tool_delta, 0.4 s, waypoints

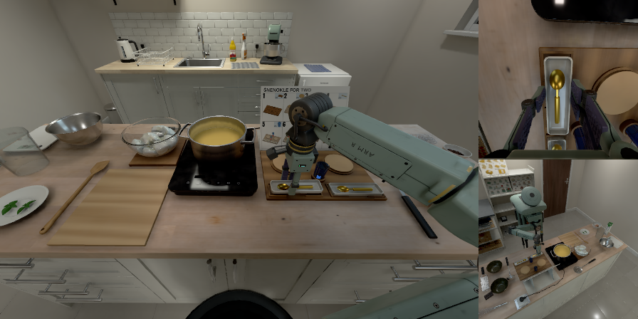R 161 411 372, 2 100 5, 0 -5 100, 44. Base. Head 0 40. Camera 458, 0 64 77, 100 0 0

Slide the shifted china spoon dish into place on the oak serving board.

R504498504502501500491 B500500500 E501500
